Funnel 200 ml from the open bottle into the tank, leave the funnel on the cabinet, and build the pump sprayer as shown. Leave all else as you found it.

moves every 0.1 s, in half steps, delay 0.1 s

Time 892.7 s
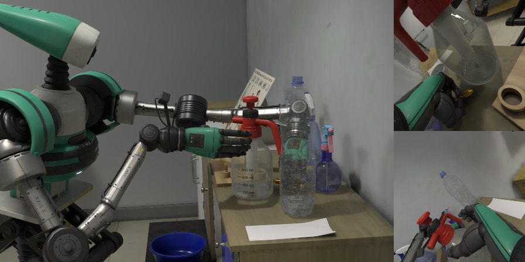C512 R521570572572514568569500428079t515500625i521594625m504594625r487595622l473596607e422617511 L558613588499600498539502592000t518465606i519446608m507456564r490459558l478459552e492566634

L500490504
L500490504
L498492504
L498492504
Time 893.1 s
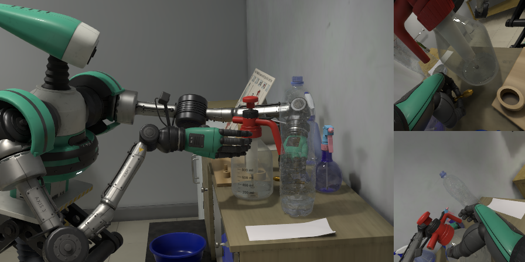C512 R521570572572514568569500428079t515500625i521594625m504594625r487595622l473596607e422617511 L558612589499600498539502592000t518465606i519446608m507456564r490459558l478459552e492566635

L498492504
L500490502e501490506
L500490502
L500490504
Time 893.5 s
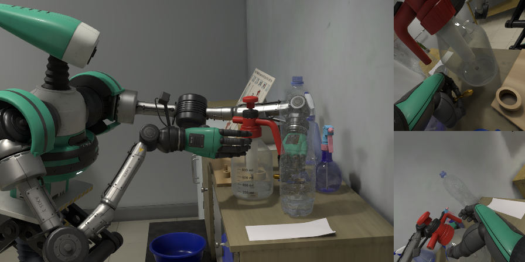C512 R521570572572514568569500428079t515500625i521594625m504594625r487595622l473596607e422617511 L558610590499600498539502592000t518465606i519446608m507456564r490459558l478459552e493566636

L498492504
L498492504
L498492504
L498492504
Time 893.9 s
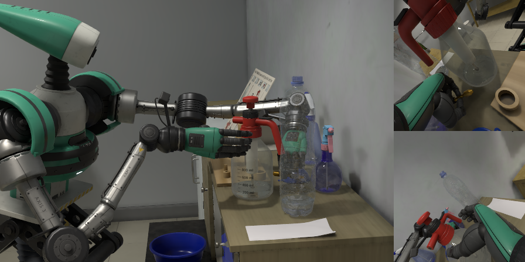C512 R521570572572514568569500428079t515500625i521594625m504594625r487595622l473596607e422617511 L557608590499600498539502592000t518465606i519446608m507456564r490459558l478459552e493565638

L500490504
L500490504
L500492502
hold
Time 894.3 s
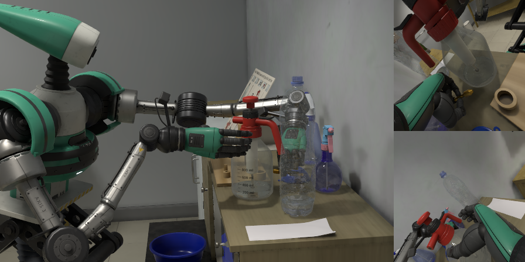C512 R521570572572514568569500428079t515500625i521594625m504594625r487595622l473596607e422617511 L557607591499600498539502592000t518465606i519446608m507456564r490459558l478459552e493565639

hold
hold
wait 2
L497480510498500502500
L494462517496500502500
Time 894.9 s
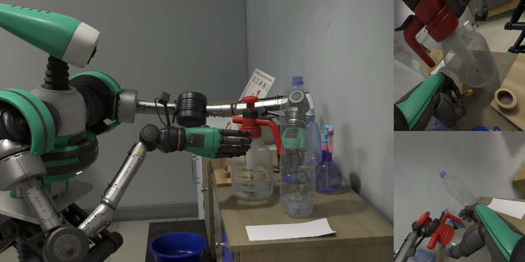C512 R521570572572514568569500428079t515500625i521594625m504594625r487595622l473596607e422617511 L557606591499600498539502592000t518465606i519446608m507456564r490459558l478459552e493565639

L493450521494500501500
L491448521494498503500
L489448521494498503500
L489450523491498505500
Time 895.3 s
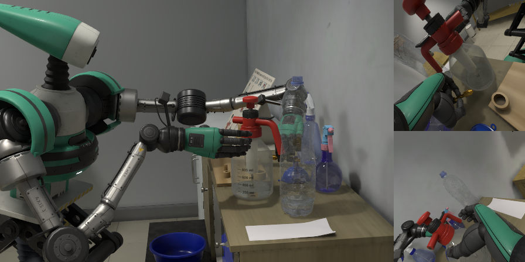C512 R520570573572514568569500428079t515500625i521594625m504594625r487595622l473596607e422617511 L556596595498600494538507592000t518465606i519446608m507456564r490459558l478459552e493563644

L485452524489500507500
L481450526487498507500
L474452529483496508500
L470454531479496510500
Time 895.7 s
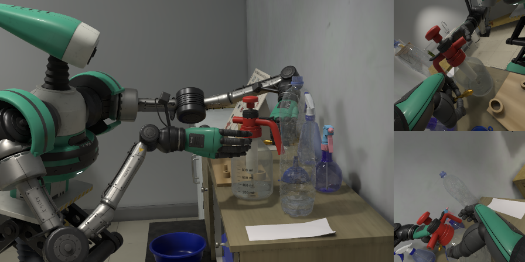C512 R521570572572514568569500428079t515500625i521594625m504594625r487595622l473596607e422617511 L552586600494599485537516592000t518465606i519446608m507456564r490459558l478459552e492563650

L468460530476496511500
L466462528476496513500e480518552
L466464528476496513500
L467466526476496511500
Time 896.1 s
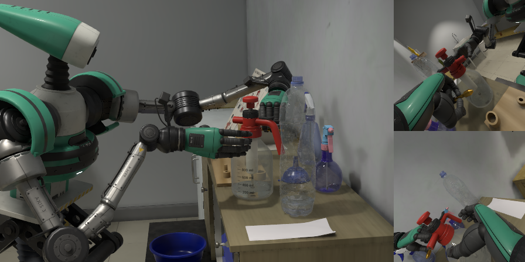C512 R521570572572514568569500428079t515500625i521594625m504594625r487595622l473596607e422617511 L545577605488594469532533589000t518465606i519446608m507456564r490459558l478459552e488567661

L467472522476496511500
L470478519476496513500
L472482517476496513500
L472486515476496511500
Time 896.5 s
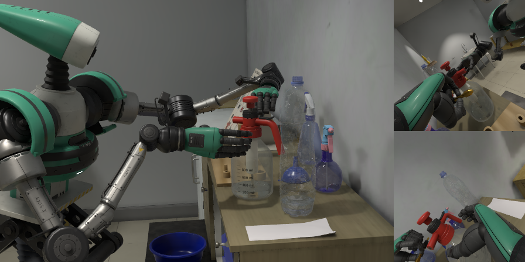C512 R520570572572514568569500428079t515500625i521594625m504594625r487595622l473596607e422617511 L538572609483587453526550583000t518465606i519446608m507456564r490459558l478459552e483571670

L475488511476496511500
L475492509475496511500
L475494507475496511500
L475496507476496511500
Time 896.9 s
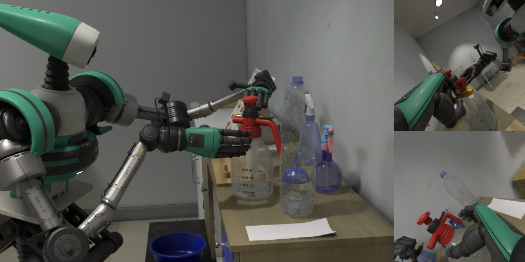C512 R520570572572514568569500428079t515500625i521594625m504594625r487595622l473596607e422617511 L533569611479576438519565573000t518465606i519446608m507456564r490459558l478459552e477577676

L475494505476496513500
L475494505476496513500
L475496505476496511500
L475496505476496511500e467536510
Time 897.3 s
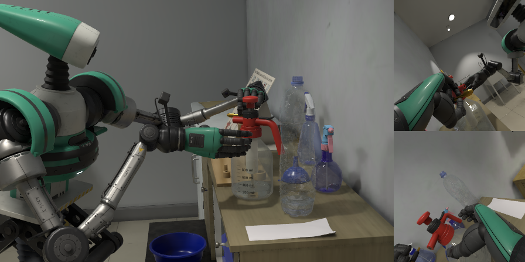C512 R520570572572514568569500428079t515500625i521594625m504594625r487595622l473596607e422617511 L528568611476564427512577563000t518465606i519446608m507456564r490459558l478459552e471583681

L475496505476496511500e468546500
L477496505479496510500e471548492
L486498502487498507500
L494498501
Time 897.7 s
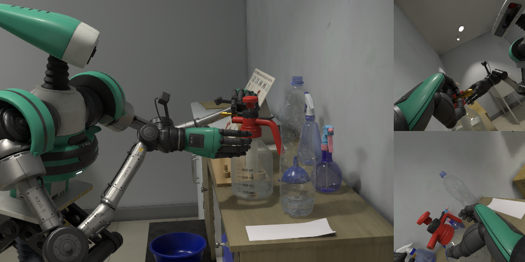C512 R520570573572514568569500428079t515500625i521594625m504594625r487595622l473596607e422617511 L523566612475548416504587549000t518465606i519446608m507456564r490459558l478459552e464591681

hold
hold
hold
R508502513496500498500e513492495
R517506528493502493500e525484491
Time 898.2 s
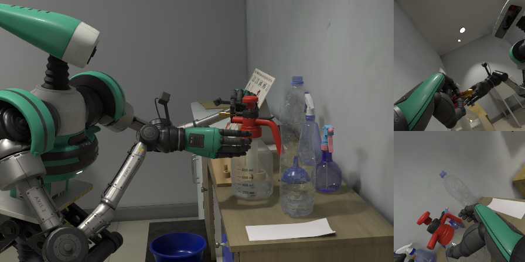C512 R521570573572514568569500428079t515500625i521594625m504594625r487595622l473596607e422617511 L523566612474547416503588548000t518465606i519446608m507456564r490459558l478459552e464593681

R522508533493502493500e533478490
R522506531495502495500e533478494
R525502527e530482506
R525500525e524488515
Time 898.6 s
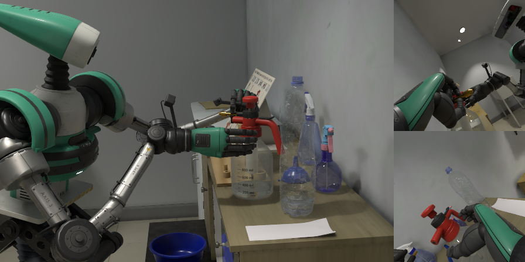C512 R525571579573514567568493427079t515500625i521594625m504594625r487595622l473596607e428613509 L523566612474547416503588548000t518465606i519446608m507456564r490459558l478459552e464593681

R525500523
R522500521 L500500500t500497499i501504497r500499500
R514498514
hold
